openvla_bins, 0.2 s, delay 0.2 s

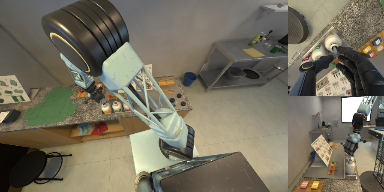R -368 36 840, -4 41 91, -78 -58 23, 12, tips 0 -19 175, 30 11 177, 0 16 179, -30 11 177. Base. Camera 940, 0 -58 -81

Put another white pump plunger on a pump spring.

167 127 128 127 130 128 46 128 128 128 128 128 128 128 128 128 128 128 128 128 128 128
